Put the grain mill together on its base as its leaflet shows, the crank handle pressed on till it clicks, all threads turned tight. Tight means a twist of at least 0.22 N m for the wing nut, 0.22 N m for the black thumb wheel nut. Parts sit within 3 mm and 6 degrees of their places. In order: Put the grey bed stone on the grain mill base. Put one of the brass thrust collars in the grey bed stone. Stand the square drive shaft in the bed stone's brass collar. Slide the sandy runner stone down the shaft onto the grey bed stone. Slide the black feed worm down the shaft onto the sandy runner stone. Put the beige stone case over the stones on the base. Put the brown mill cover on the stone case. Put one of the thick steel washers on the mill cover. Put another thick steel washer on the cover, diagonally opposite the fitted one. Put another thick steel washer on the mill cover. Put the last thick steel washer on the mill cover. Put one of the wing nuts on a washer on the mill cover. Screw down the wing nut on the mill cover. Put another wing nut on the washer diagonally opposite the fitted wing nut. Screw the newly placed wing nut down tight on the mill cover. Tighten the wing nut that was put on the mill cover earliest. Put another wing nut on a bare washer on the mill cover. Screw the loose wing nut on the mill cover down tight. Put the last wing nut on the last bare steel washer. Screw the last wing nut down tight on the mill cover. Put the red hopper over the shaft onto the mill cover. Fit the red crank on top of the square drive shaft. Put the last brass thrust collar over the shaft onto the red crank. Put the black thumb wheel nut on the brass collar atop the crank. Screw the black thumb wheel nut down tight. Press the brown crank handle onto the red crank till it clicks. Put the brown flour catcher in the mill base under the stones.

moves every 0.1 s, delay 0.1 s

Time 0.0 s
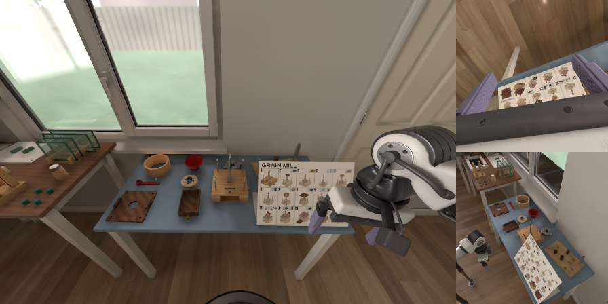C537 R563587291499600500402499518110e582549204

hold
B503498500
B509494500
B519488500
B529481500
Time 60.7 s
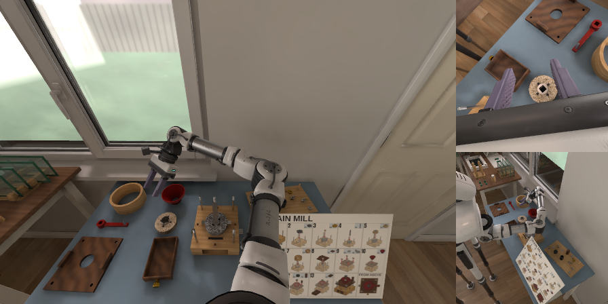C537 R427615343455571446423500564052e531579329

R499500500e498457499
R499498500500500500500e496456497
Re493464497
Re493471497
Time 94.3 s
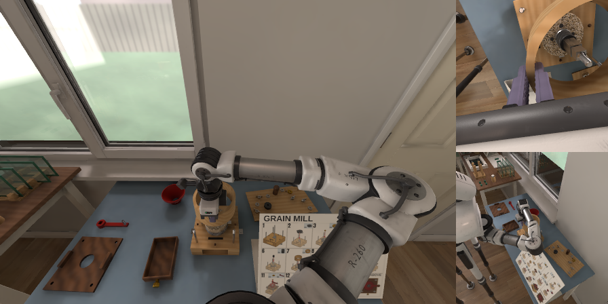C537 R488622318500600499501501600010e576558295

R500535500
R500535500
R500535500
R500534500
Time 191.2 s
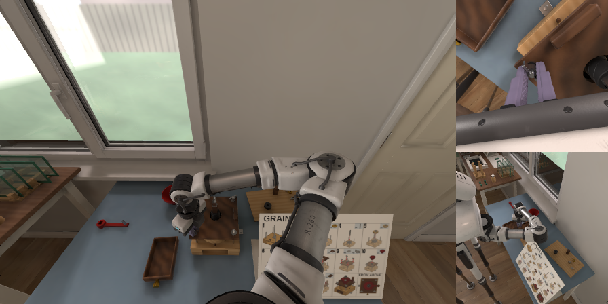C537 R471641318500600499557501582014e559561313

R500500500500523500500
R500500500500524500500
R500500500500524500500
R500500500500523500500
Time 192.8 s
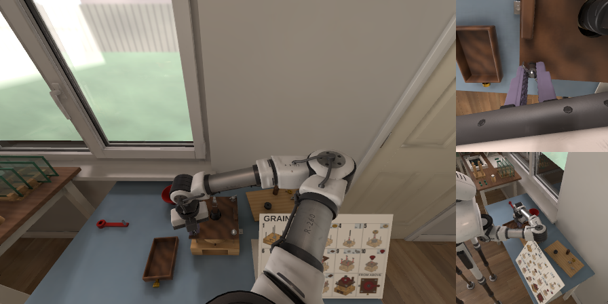C537 R471641318500600500595500531014e558560313

hold
hold
R500500500500499500512
hold
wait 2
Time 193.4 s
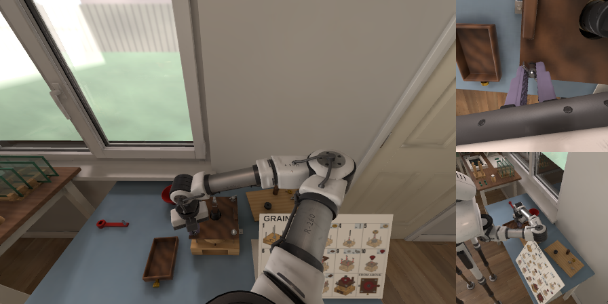C537 R471641318500600500595500532026e558560313

hold
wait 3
R500490500
R500478500
R501464501
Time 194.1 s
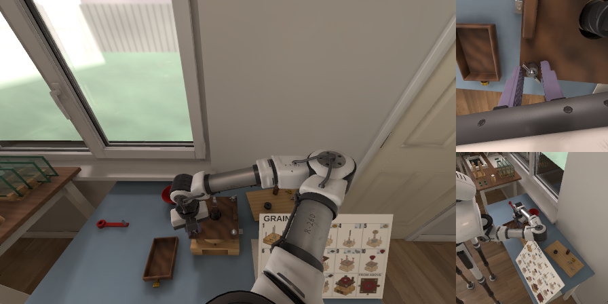C537 R471638318500600500595500532026e559558312

R503455502500497500500
R507452507500492500500
R511455511500487500504
R514464514499484500500
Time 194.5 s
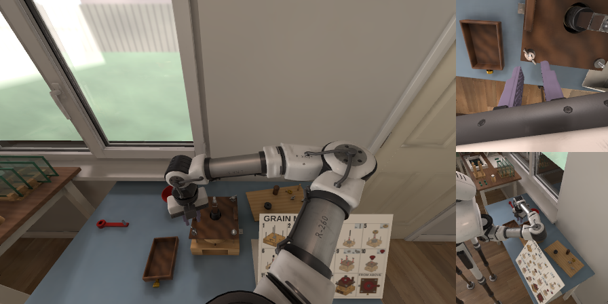C537 R472620320500600500592500539026e562550306

R516474515499482499500
R517483516500481499500e511508493
R517488516500481500500
R516491516500481500500
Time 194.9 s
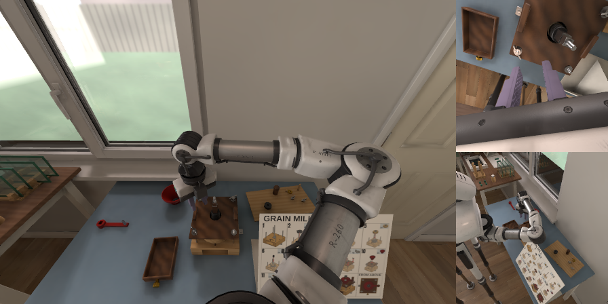C537 R479609327500600500579500562030e567552302

R516493517500481500500
R516496516500481500500
R517497516500482500500
R516498516500482499500
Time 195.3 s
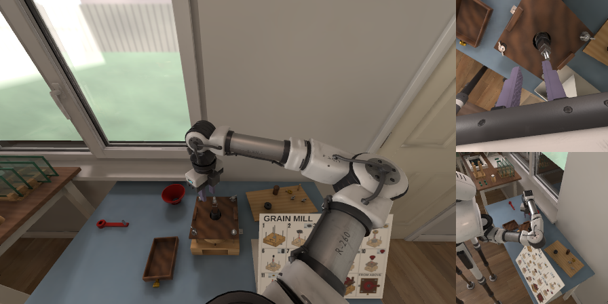C537 R485607333499600500559501581030e570556300

R516499516500481499500
R516500516500481500500
R516500516500481500500
R516501516500482500500
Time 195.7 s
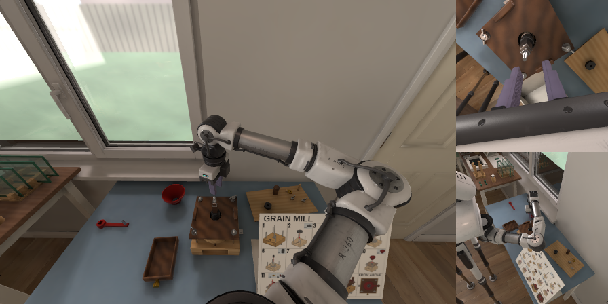C537 R492606340500600499535501594030e573559299

R516503516501482500500
R516505516501481500500
R516508516500481500500
R516513516500481499500
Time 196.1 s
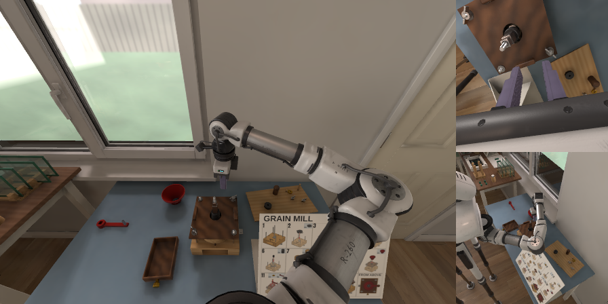C537 R498608347499600500508500600030e574564298

R516519515500482500500
R514530514500484500500
R511540512501487500500
R506541506501492500500
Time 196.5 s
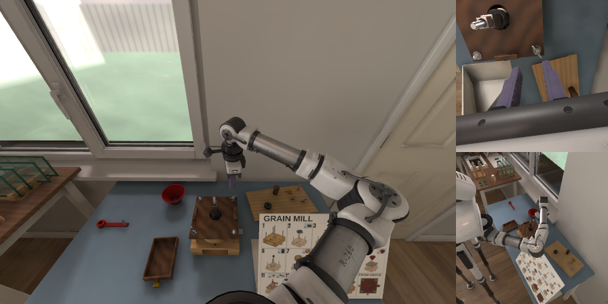C537 R505618354500600500483500599030e576571298

R502537502500497500500
R501533500
R500531500
R500527500e500518499
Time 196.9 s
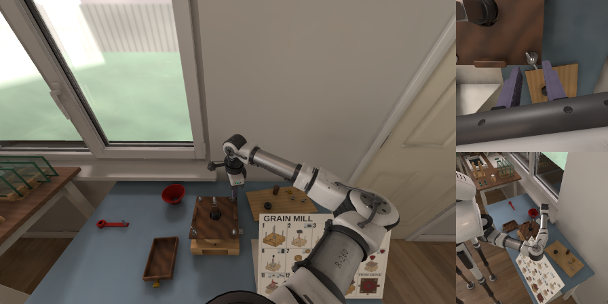C537 R506633355500600500478500598030e576578297

R500521500e500515499
R500512500
hold
hold
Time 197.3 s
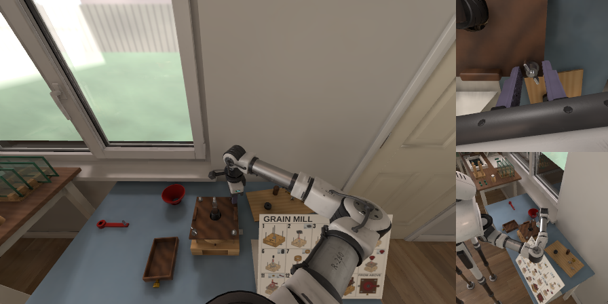C537 R506641355500600500478500598030e576583297

hold
R500500500500500500470
hold
hold
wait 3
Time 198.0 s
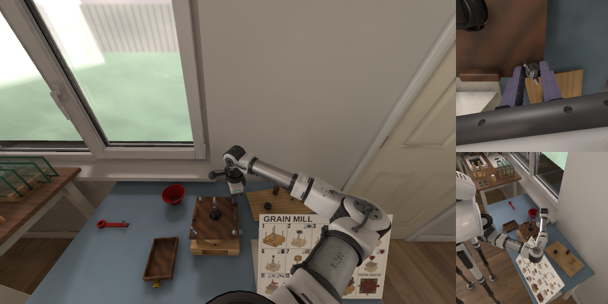C537 R506641354500600500478500598015e576583297

hold
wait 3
R500500500500519500500
R500500500500538500500
R500500500500548500500
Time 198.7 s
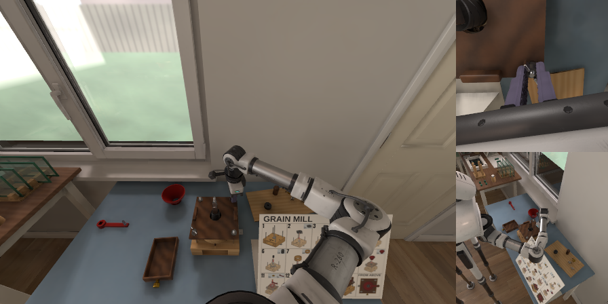C537 R506641354500600500496500600014e576583297

R500500500500547500500
R500500500500539500500
R500500500500529500500
R500500500500519500500
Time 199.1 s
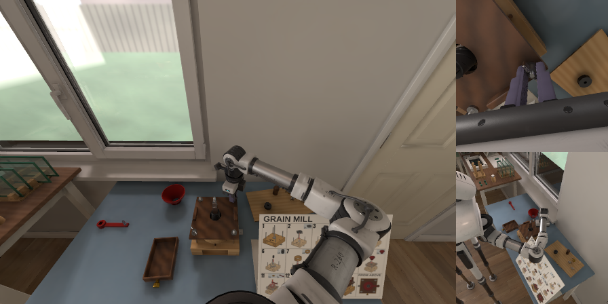C537 R506641354499600500553500585014e576583297

R500500500500512500500
R500500500500509500500
R500500500500509500500
R500500500500510500500
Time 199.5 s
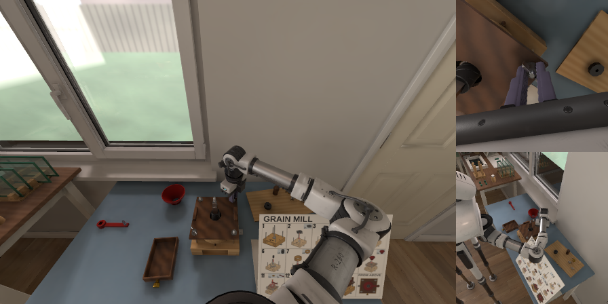C537 R506641354499600500566500575014e576583297

R500500500500510500500
R500500500500509500500
R500500500500499500500
hold
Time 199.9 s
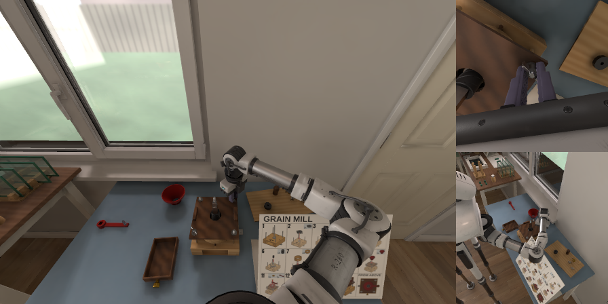C537 R506641354500600500573500568015e576583297

hold
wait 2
R500500500500500500512
hold
hold
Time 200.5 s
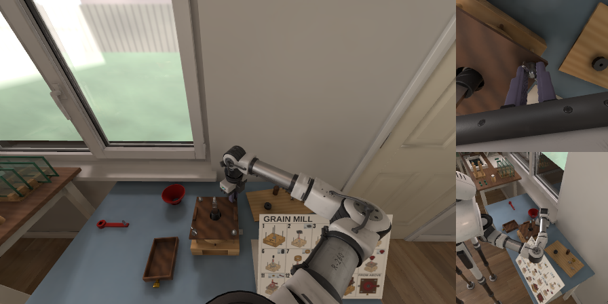C537 R506641354500600500571500571014e576583297

hold
hold
hold
Re500496500
hold
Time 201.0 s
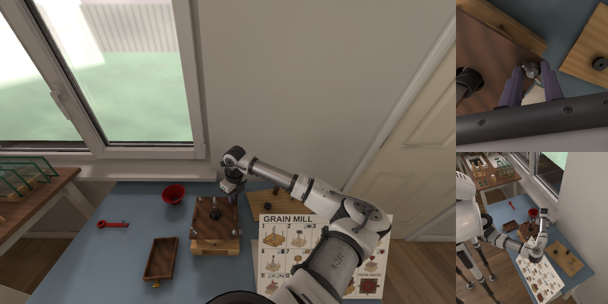C537 R506642354500600500571500571026e576583297

R499500500
Re497453503
Re496439503
Re493449502
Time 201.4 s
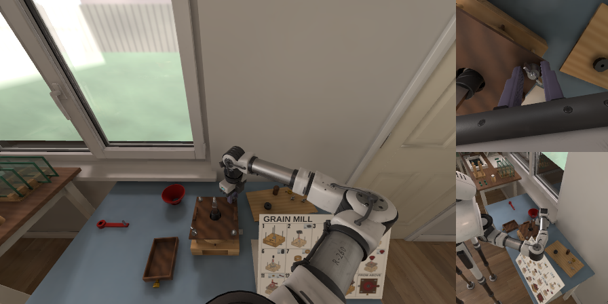C537 R506641354500600500571500570026e575568297

R499499500e492463502
Re491470502
hold
hold
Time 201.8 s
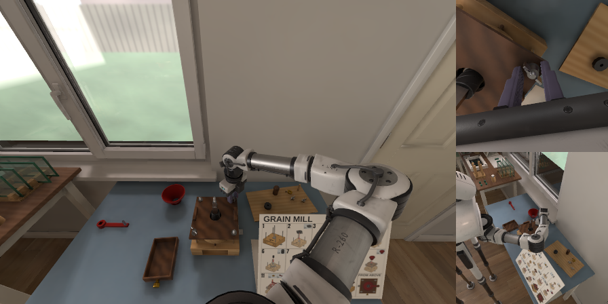C537 R506641354500600500571500570026e573557298

hold
hold
R501489500
R502477500
R504462500500499500500
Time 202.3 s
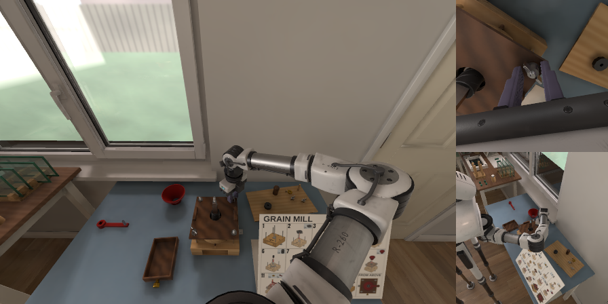C537 R506638354499600500571500570026e573555297

R508454502500498500504
R522460505500494500500
R538475509500489500500
R548496511500487500500
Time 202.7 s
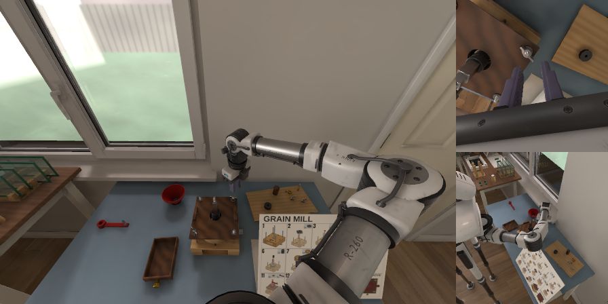C537 R513622356499600501567500575030e576549290

R551512512500486500500
R552521512500486500500
R552522512500486499500
R551522511500486499500
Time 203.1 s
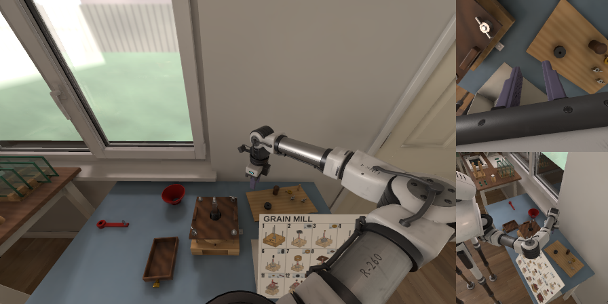C537 R534626361499600501550500586030e582556284

R551521511500486499500
R551521512500486500500
R551522512500486500500
R551522512500486499500
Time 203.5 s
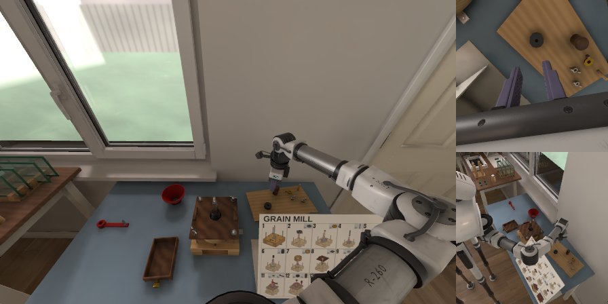C537 R555635366499600500531500595030e585564281

R552522512501486499500
R551521512501486500500
R551521512500486500500
R551521512500486499500
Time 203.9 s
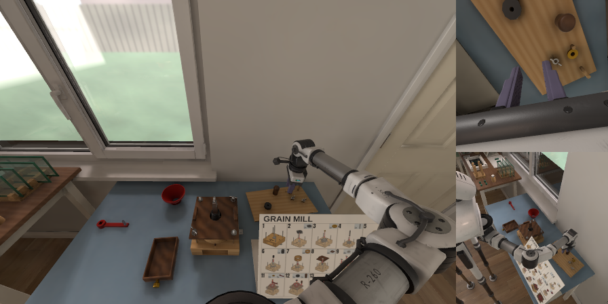C537 R577644372500600501511499599030e585571283

R549523512501486499500
R543529511501488499500
R534534509500490499500
R520532505500494499500
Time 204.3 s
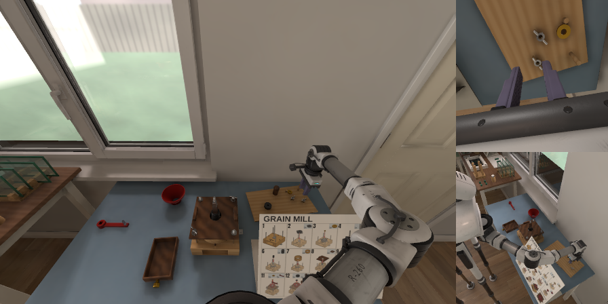C537 R597655377500600501493499600030e582581289

R507524503
R501513501
hold
hold
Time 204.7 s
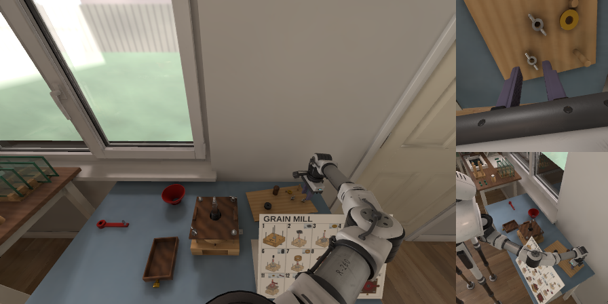C537 R601663377501600501489499599030e580585291

hold
R499500501e499495501
Re498486504
Re497481507
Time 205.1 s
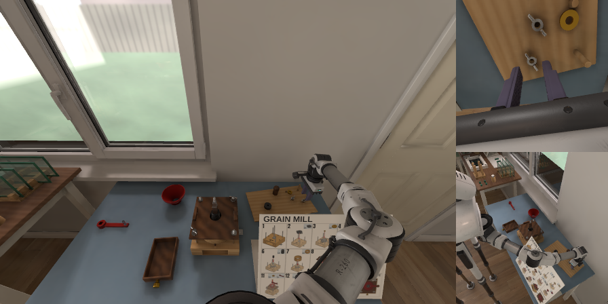C537 R600664378501600501489499599030e580583292

R500500500e496479508
R499499501500499501500
Re492479509
R499501500e491478510
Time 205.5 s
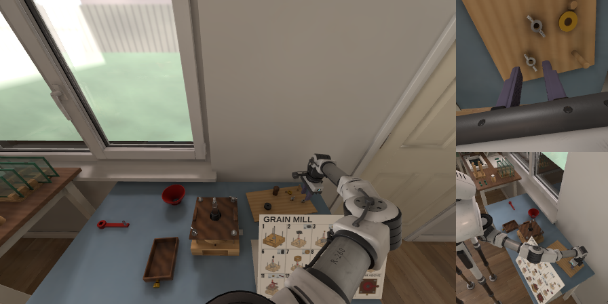C537 R600664378500600501489499599030e578575295

Re490479511
hold
hold
hold
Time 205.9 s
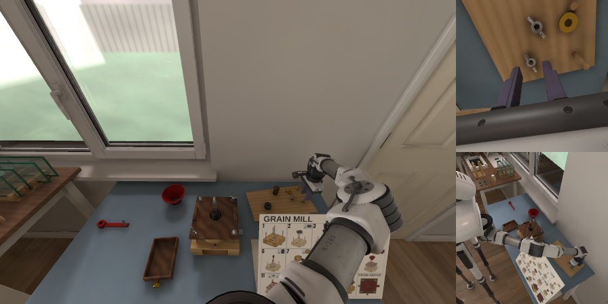C537 R601663378501600501489499599030e575569298

hold
R501507499
R502514499500501499500e502513499
R502519499e503519497
R501519499500501500500e503520497
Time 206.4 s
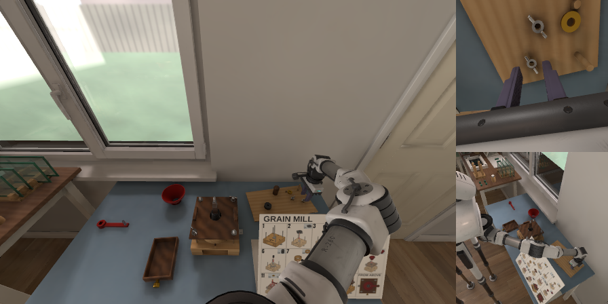C537 R601667377501600501490499599030e576574297

R501516499
R501511500
R500506500
R500502500
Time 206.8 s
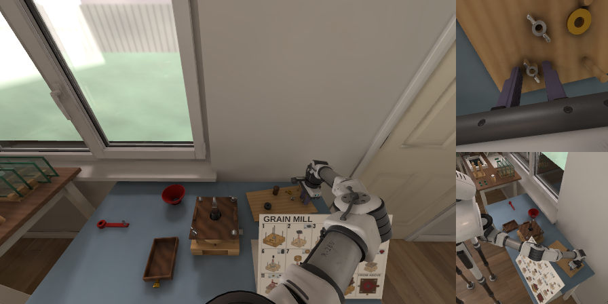C537 R601673377501600501490499599030e576579297

hold
R500500500500500500470
hold
R500500500
hold
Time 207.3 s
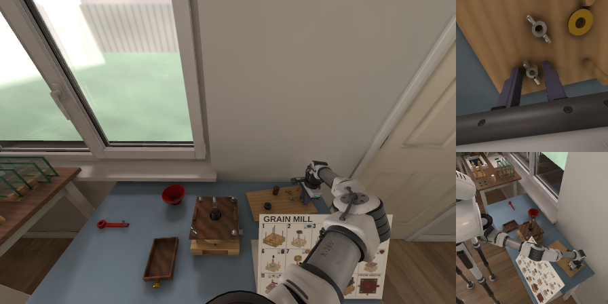C537 R601673377501600501490499599021e576579297

hold
hold
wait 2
R500490500
R500479499
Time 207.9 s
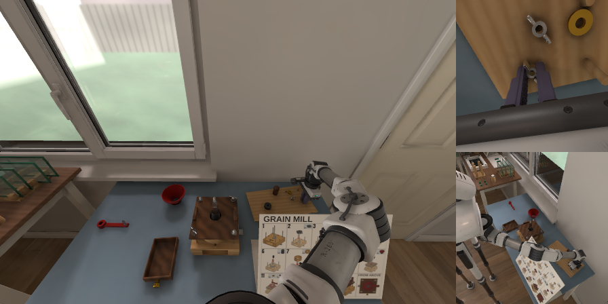C537 R601673377501600501490499599014e576578297

R496465497500501500500
R490458494500503500500
R481456489500505500500
R472461483500506501500
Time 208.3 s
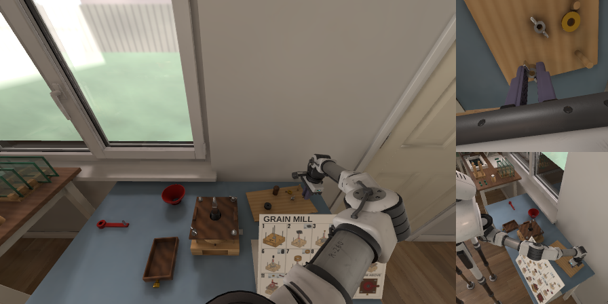C537 R599658375502600501493499600014e579564291

R465469478500508501500e508465473
R460476475499510501500e509476472
R457481474499511501500e508482474
R457483474499511501500e508487475
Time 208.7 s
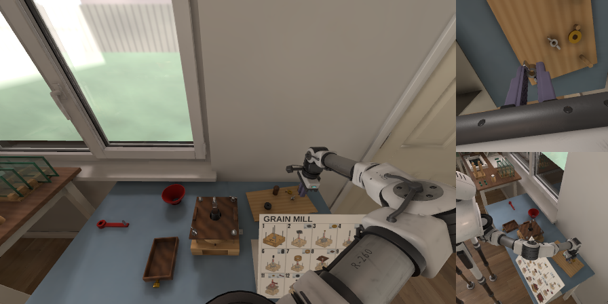C537 R583646366501600501506499600014e583552280

R456483474500511500500e508492476
R456483474500511500500e508496477
R456483474500510501500e507499480
R457483474499510501500e507503483
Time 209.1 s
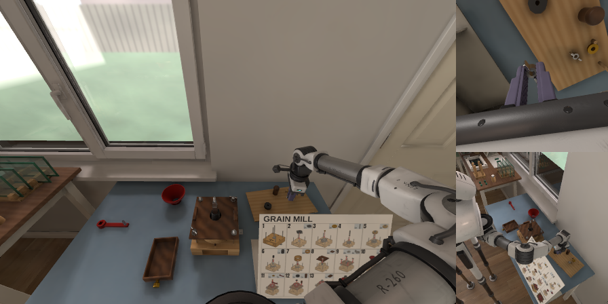C537 R565639354501600501521499598014e586549270

R456484474499511501500e505502486
R456484474500511501500e504502489
R457483474500511500500e503501491
R457483474499511500500e501498496
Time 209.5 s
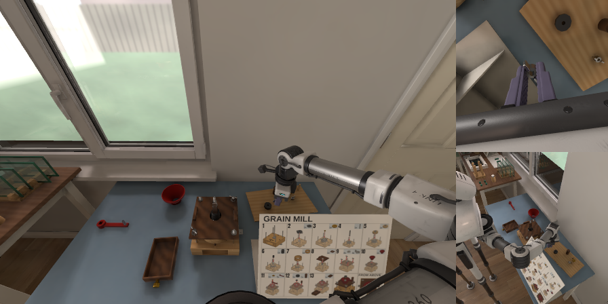C537 R546633343500600501536499593014e587549265

R457484474499511501500e501503499
R456483474500510501500e500501501
R457483474500510501500e497496504
R457484474499511500500e497501511
